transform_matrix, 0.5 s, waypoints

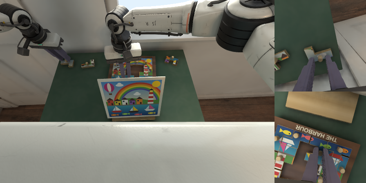R 457 49 43, -12 -2 -99, -14 99 0, 10. L 586 375 37, 24 -2 -97, 8 100 0, 27. Base. Head 0 62. Camera 134 0 523, 47 0 -88, 0 -100 0
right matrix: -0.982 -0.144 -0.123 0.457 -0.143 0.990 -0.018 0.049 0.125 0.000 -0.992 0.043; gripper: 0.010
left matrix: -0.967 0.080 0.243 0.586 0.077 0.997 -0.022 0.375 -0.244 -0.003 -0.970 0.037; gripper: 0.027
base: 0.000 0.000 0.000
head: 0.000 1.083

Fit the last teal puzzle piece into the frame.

right matrix: -0.982 -0.143 -0.123 0.457 -0.142 0.990 -0.018 0.050 0.124 0.000 -0.992 0.042; gripper: 0.025
left matrix: -0.967 0.080 0.241 0.586 0.078 0.997 -0.021 0.376 -0.242 -0.001 -0.970 0.026; gripper: 0.000
head: -0.002 1.081
